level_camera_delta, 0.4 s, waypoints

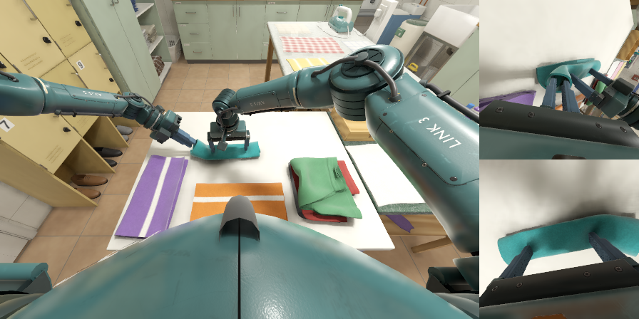R -37 479 434, -1 99 15, -100 0 -8, 110. L -176 454 438, 69 73 -1, 73 -69 3, 12. Base. Head 0 52. Camera 1335, 0 78 62, 100 0 0

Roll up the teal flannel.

L493493500500500500500 B500500500
